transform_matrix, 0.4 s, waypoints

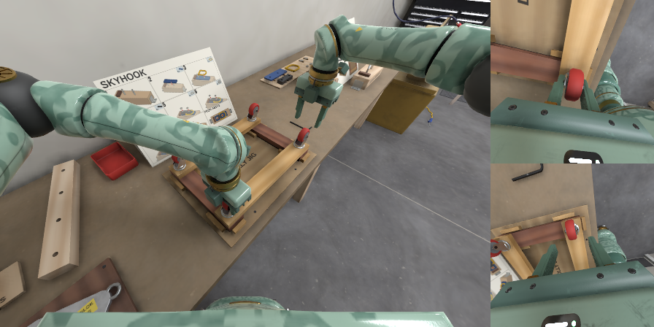R 605 -198 163, 0 0 -100, -69 -73 0, 59. L 350 41 78, 1 -1 -100, -68 -73 0, 28. Base. Head 0 50. Camera 137 0 500, 64 0 -77, 0 -100 0
right matrix: 0.727 -0.686 0.001 0.605 -0.686 -0.727 0.000 -0.198 0.001 0.000 -1.000 0.163; gripper: 0.059
left matrix: 0.731 -0.682 0.011 0.350 -0.682 -0.732 -0.009 0.041 0.014 -0.001 -1.000 0.078; gripper: 0.028
base: 0.000 0.000 0.000
head: -0.001 0.872

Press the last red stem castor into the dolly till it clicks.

left matrix: 0.732 -0.681 0.000 0.350 -0.681 -0.732 -0.004 0.042 0.003 0.003 -1.000 0.082; gripper: 0.018
